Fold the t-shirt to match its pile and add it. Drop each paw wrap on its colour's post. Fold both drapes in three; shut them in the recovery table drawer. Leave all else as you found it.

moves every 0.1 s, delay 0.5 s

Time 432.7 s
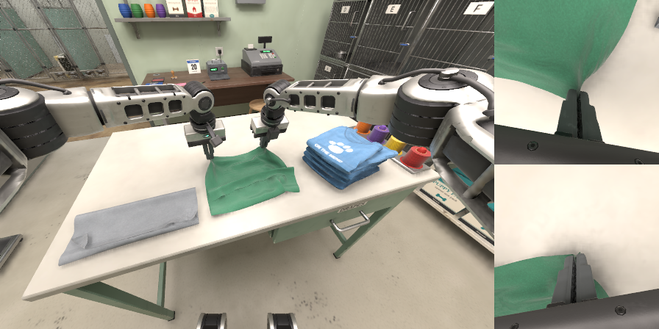C543 R518593375491596528595500531003e568526305 L471593359496599514405500469002e421529302 E500543

R500494501501500501500 L501494500502500501500
R501487501503500501500 L502487501506500502500
R503479501505500502500 L502479502509500503500
R504475501506500502500 L502475502511499504500
R503472502507500502500 L502472503512499504500
R502472502507500502500 L501472503512500504500
R502471502507500503500 L500471503511500504500e498481496
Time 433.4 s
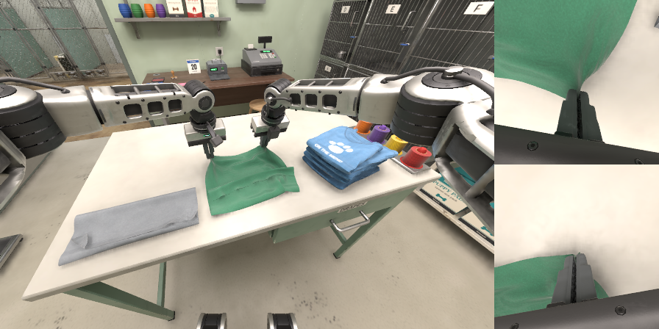C543 R518592376490595529595500531003e568525305 L471592359495598517405500469002e421529302 E500543

R501470502507500503500 L500471503511500504500
R500470502507500503500e509483493 L500470503511500504500
R499469503508500502500 L499469503510500504500
R498468505509500503500 L498467505509500504500
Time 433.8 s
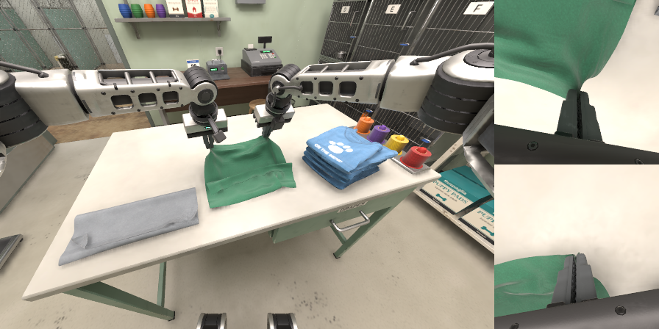C543 R520581376488591538595500531003e574519303 L472581360489594533405500468002e419523301 E500543

R498467506509500503500 L498466506509500503500
R498466507509500503500 L499466507509500503500
R497465507510500503500 L497466508510500503500
R498465509510500503500 L497465509510500503500e501483494
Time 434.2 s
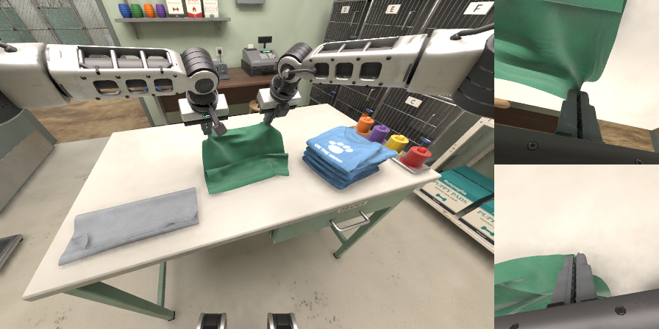C543 R520568377484586548595500531003e579513300 L472568362484586548405500468002e419516299 E500543

R497465509509500503500 L497465508509500503500
R497466509509500503500 L498465508509500504500
R497466509509500503500 L497467508509500504500
R498466509508500503500 L497466508508500503500
